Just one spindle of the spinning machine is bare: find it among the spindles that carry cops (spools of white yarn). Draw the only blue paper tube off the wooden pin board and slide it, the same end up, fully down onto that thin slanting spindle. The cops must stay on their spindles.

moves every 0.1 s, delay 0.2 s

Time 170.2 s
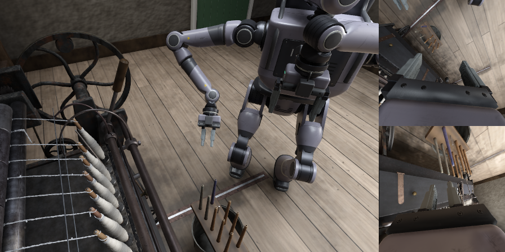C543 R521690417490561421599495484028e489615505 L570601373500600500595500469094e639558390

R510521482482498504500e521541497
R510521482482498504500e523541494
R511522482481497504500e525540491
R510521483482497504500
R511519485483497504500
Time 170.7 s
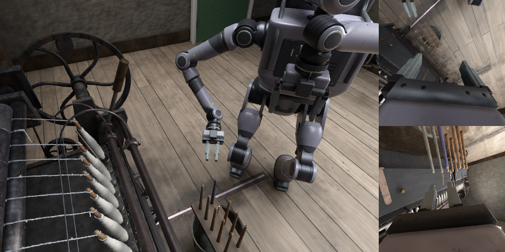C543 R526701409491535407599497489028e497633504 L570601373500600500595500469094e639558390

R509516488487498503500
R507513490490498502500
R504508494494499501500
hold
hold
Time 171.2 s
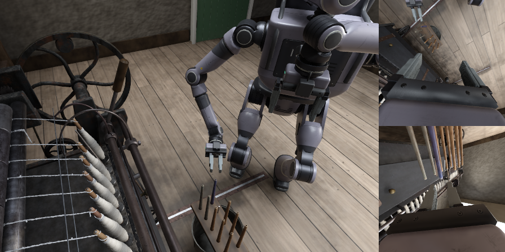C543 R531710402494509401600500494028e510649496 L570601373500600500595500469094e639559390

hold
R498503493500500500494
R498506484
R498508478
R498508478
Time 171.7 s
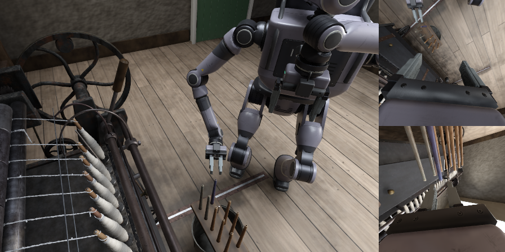C543 R530711400494509401600500494028e511650495 L570601373500600500595500469094e639559390

R498507482500500501497
R498506487
R499503493
hold
hold
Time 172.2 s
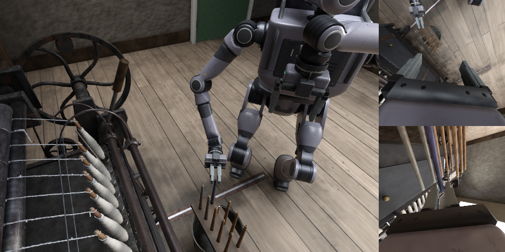C543 R529714391494508401600501494019e515653487 L570601373500600500595500468094e639559390

R500500500501501500494
hold
R500500500500500499496
hold
R500500500500500500497
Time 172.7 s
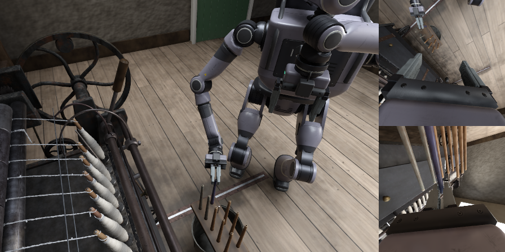C543 R529714390493509401600500493011e515653487 L570601373500600500595500469094e639559390

hold
R500500500500500500497
R500500500500500500497
R500500500500500500497
R500500500500500500497
R500500500500500500497
R500498500500500500497
R500489500500500500497
R500477500500500500497
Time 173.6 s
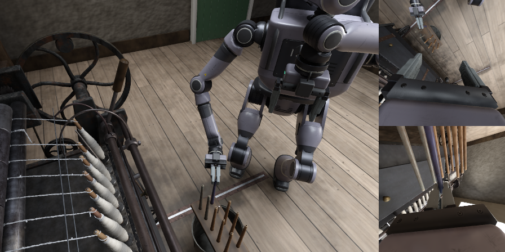C543 R529714390493509401600500493011e515653487 L570601373500600500595500469094e639559390

R499463500500500500497
R499453500500500500497
R499453500500500500497
R501461500
R501476500499499500500
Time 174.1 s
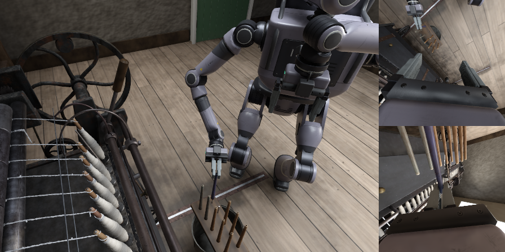C543 R529697390493510401600500493011e506645495 L570601373500600500595500469094e639559390

R500491500499499500497
R500499500499500500497
R500501500499500500497
R500501500500500500497
R500500500500500500497
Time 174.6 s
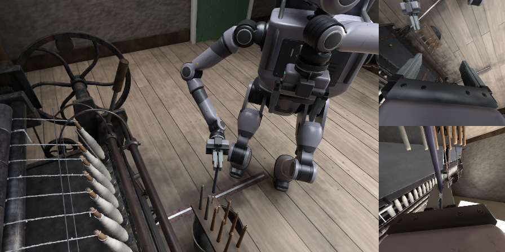C543 R529689391494509401600500494011e504643496 L570601373500600500595500469094e639559390

R500495500500500500497e500495499 L500496500e500495500
R500489500e500488499 L500489500e500488500
R500481500e500481499 L500481500e500481500
R500476500e499477500 L500475500e499478501
R500472500500500500497e498476501 L500472500e499477502
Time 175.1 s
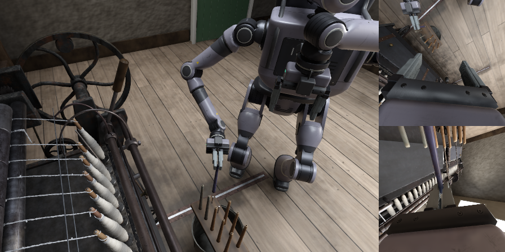C543 R529687391494509401600500494011e504641496 L570599373500600500595500469094e639556390

R500475500e499477501 L500475500e499478501
R500479500e500479500 L500479500e500479500
R500480500e501480500 L500480500e500479500
R500479500500500500497e501479500 L500480500e500479500
R501479500e500479500 L500479500e500478500
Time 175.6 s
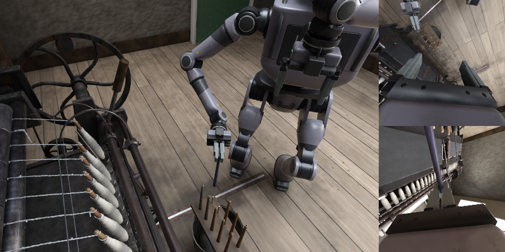C543 R529673391494509401600500494011e503627497 L570585373500600500595500468094e638543390

R500480499e500479499 L500480500e500479500
R500480499500500500497e501480499 L500480500e501479499
R500485500e503481498 L500485500e501481497
R500493501 L500493500e501489498
R499498500500500500497
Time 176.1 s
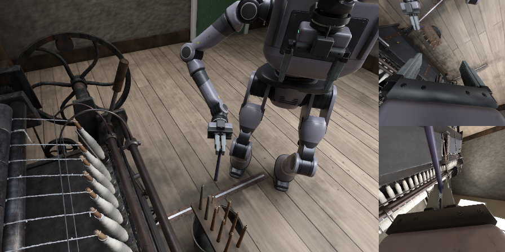C543 R529662390494509401600500494011e504616496 L570574373500600500595500468094e639532390

R500500500 L500500500
hold
hold
R494489500500502500500
R487477499501504500500
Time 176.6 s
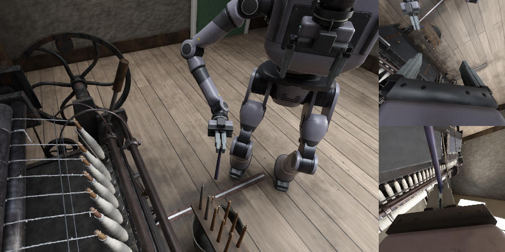C543 R529662390494509401600500494011e504615496 L570574373500600500595500469094e639531390

R480464498501507499500
R476456498501508499497
R473451498501509499500
R473451497501509499500e481471502
R473451497501509499500
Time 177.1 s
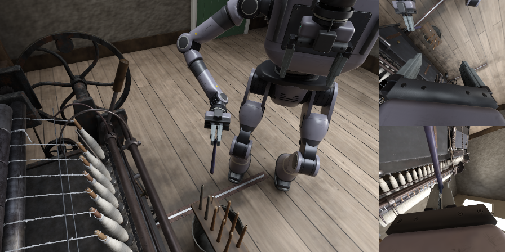C543 R522648390485511402599499485011e499609499 L570573373500600500595500469094e639531390

R473451498502509499500
R473452498502509499500
R473452498501509499500
R473451497501509499500
R474452498501509499500
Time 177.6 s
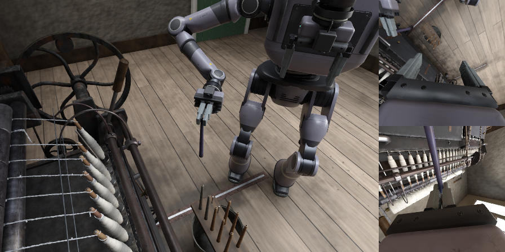C543 R507620389468514406595498468011e489590500 L570574373500600500595500469094e639531390

R474451498501509499500
R474452498502509499500
R473451498502509499500
R473453498501509499500
R471453497501509499500
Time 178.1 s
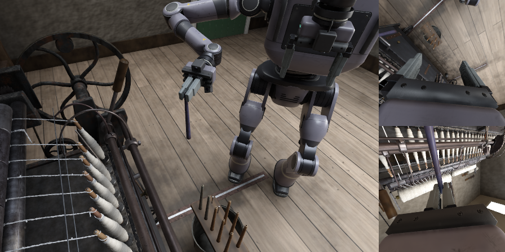C543 R493594388454517413588497453011e485578499 L570573373500600500595500469094e639531390

R469456495502509499500
R465458493502510499500
R462462491501510499500e498504478
R459467488501510499500
R459472487501509499500
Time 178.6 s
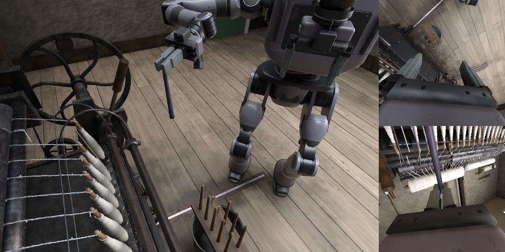C543 R477571385440520422579497439011e484577492 L570573373500600500595500469094e639531390

R474484492501505499500 Le500506497
R490494497 Le499511494
Le499514493
R500501500 Le498514494
R489498496500502500500 L498498502
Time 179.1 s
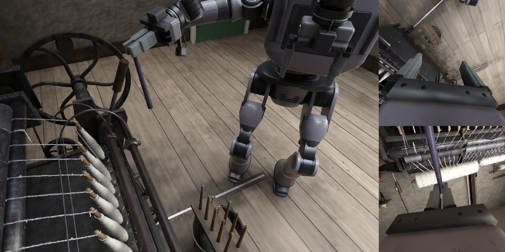C543 R463561381433522429572497431011e484579484 L570573373500600500595500468094e639533389

R470491489501505500500 L496494506498500500500
R455489482501507499500 L492490511497500501500
R450492479501508499500 L489486516497500501500
R449497478501508499500 L488484518496500501500
R449500478501507500500 L489484518496500501500
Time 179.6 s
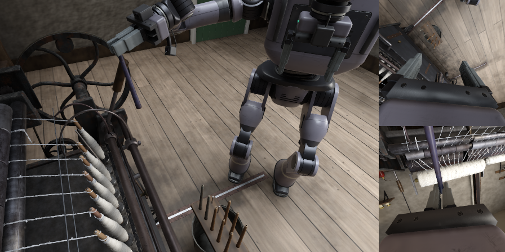C543 R450558376429524434567497426011e485580473 L567571376499600498595500469094e636534390

R450501478501507500500 L491487514497500502500
R450502477501507500500 L493490510498500501500
R454502478501507500500 L495494506
R459502481500506500500
R468501486500504500500
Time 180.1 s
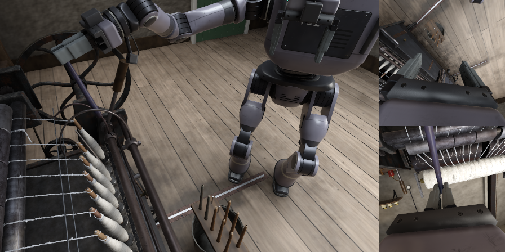C543 R423558364421527445557498418011e491575453 L562564383497600492595500469094e632530395

R477501490500503500500
R486500494
hold
hold
hold
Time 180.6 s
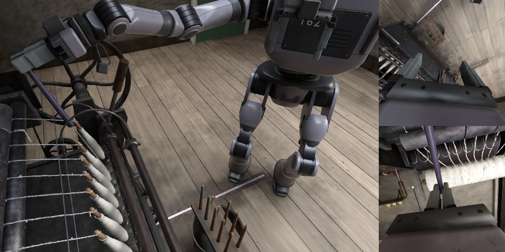C543 R411559358418527449552498415011e497566441 L562563383497600492595500469094e632530395

hold
R500505503
R502509505
R502512505
R503512502
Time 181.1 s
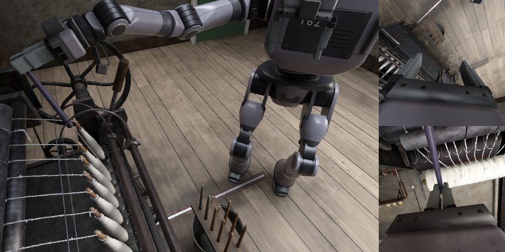C543 R411561359418527449552498415011e496568443 L562563383497600492595500469094e632530395

R503513501
R502512501
R500507501
hold
R500500500
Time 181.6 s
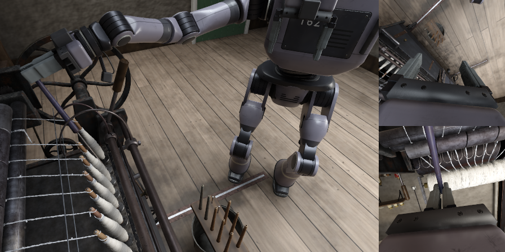C543 R412567360418527449552498415011e495573446 L562563383497600492595500469094e632530395

hold
R501502500501500500506
R502509501
R503518501501500499500
R503528501502501496500e499508504
R505533500505501492500
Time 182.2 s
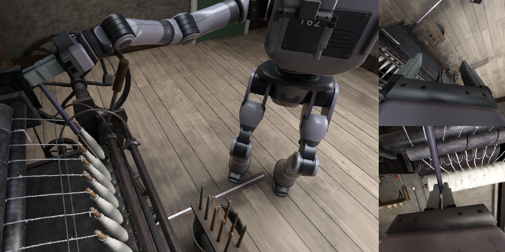C543 R413570361418528450552499415011e494575447 L562563383497600492595500469094e632530395

R506536501507500489500
R506536502508499487500
R506536504509500485500
R506534504509500485500
R507532503508500487500
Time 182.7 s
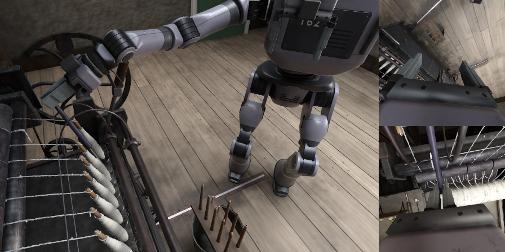C543 R415588361425549455551499414011e496576445 L562563383497600492595500469094e632530395

R505528503507500489500
R504521502505500493500
R503514502502500496510
R502508502501500499504 L500500501
R501504501
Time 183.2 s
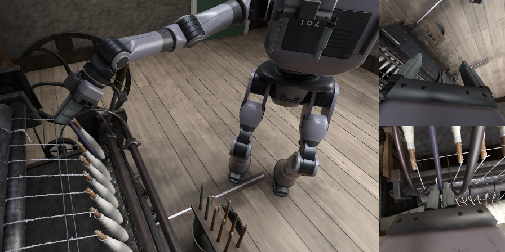C543 R417600362434564460551499414011e499574440 L562563383497600492595500469094e632530395

R500501500500500500500
hold
hold
R500499501
hold
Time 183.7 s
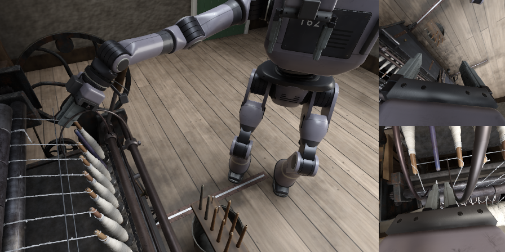C543 R418602363435565460551499414015e499574440 L562563384497600492595500469094e632530395

hold
hold
R506488503
R513475506
R519462509
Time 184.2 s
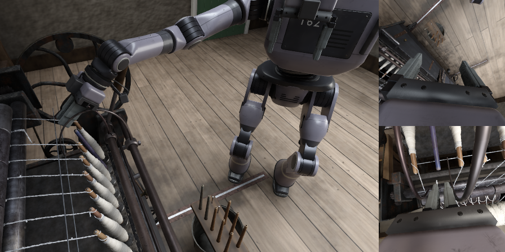C543 R418602363435565460551499414015e498575441 L562563384497600492595500469094e632530395

R523457511500500500540
R524454511500500500540e489491514
R522457511500500499540e492488510
R518464509500500499540
R514472507500500500540
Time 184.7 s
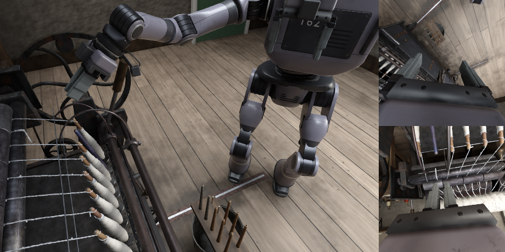C543 R430579369435565460551499414015e492574450 L562563384497600492595500469094e632530395

R508485504500500500540
R503495501500500500539
hold
hold
hold
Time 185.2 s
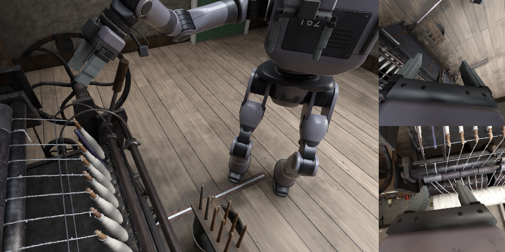C543 R434572370435565460551499414094e492573451 L562563384497600492595500469094e632530395

hold
hold
hold
hold
hold
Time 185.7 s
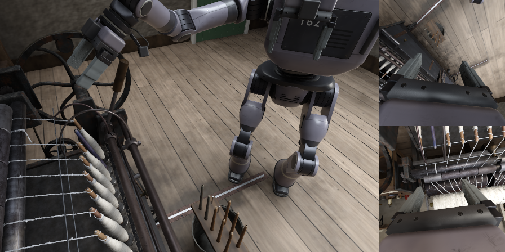C543 R434572370435565460551499414094e492573451 L562563384497600492595500469094e632530395

hold
hold
hold
